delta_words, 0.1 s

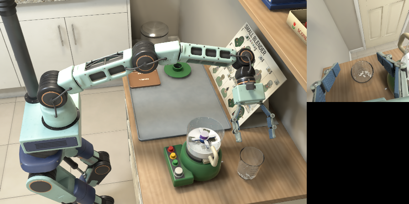R 356 889 743, 12 58 -81, -99 -1 -15, 108. Base. Camera 1080, 0 70 72, 100 0 0

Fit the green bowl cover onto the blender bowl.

R left 15 up 22 away 42 tipaway 3 ccw 3 tipleft 1 close 40 B500500500
